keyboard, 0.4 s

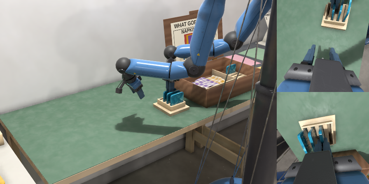R 165 782 1684, 0 100 0, -59 0 81, 9. L -9 733 1561, 29 84 45, 62 20 -76, 50. Base. Camera 1678, 0 42 91, 100 1 0

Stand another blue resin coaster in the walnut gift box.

R> r2 s1 x3
